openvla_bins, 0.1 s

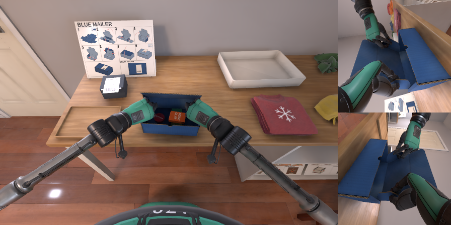R 106 -18 585, 14 -36 92, -93 -37 1, 0, tips 17 37 123, 24 49 125, 6 53 120, -10 43 56, -22 42 51. L -90 -22 596, -3 -37 93, -98 21 6, 0, tips 15 -39 123, 25 -50 126, 6 -54 121, -10 -43 56, -22 -42 51. Base. Head 0 49. Camera 585, 0 -62 -79

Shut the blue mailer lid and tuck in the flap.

128 133 131 134 127 127 0 128 128 128 128 128 128 128 128 128 128 128 128 128 128 128 128 133 131 134 130 127 0 128 127 128 128 127 129 128 128 128 128 128 128 128 128 128 128 128 128 128 128
